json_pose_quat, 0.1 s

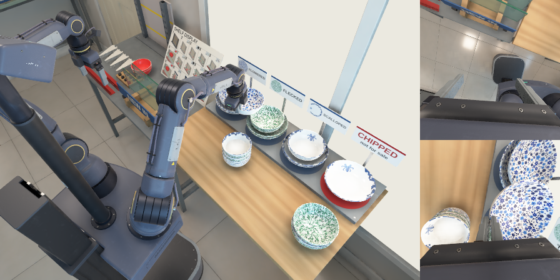R 632 -170 188, 22 1 -98, 98 4 22, 5. L 330 308 383, 0 0 -100, 0 -100 0, 110. Base. Camera -150 -604 1084, 50 38 -78, 56 -83 -5
{"right": {"position": [0.632, -0.170, 0.188], "rotation": [0.075, 0.690, 0.716, 0.078], "gripper": 0.005}, "left": {"position": [0.330, 0.308, 0.383], "rotation": [0.000, 1.000, 0.000, -0.001], "gripper": 0.110}, "base": [0.000, 0.000, 0.000]}

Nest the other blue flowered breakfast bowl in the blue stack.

{"right": {"position": [0.666, -0.127, 0.187], "rotation": [0.075, 0.677, 0.727, 0.083], "gripper": 0.000}, "base": [0.000, 0.000, 0.001]}
